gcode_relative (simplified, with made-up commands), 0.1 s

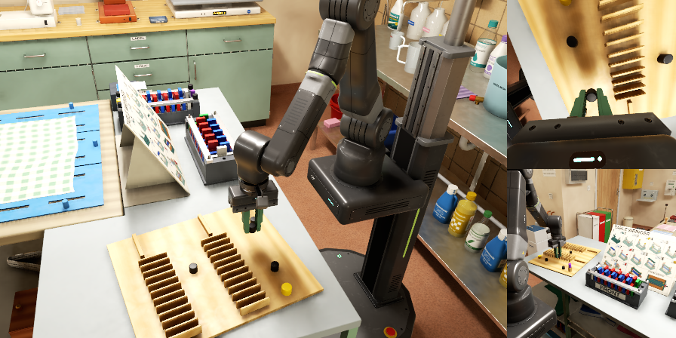R 468 185 910, 0 1 -100, 100 -1 0, 19. Base. Camera 730 931 1630, -27 -78 -57, -95 31 3

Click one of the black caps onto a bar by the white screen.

G91 G1 X3.6 Y-24.7 Z17.1 A0.0 B0.0 C0.0 S0.4
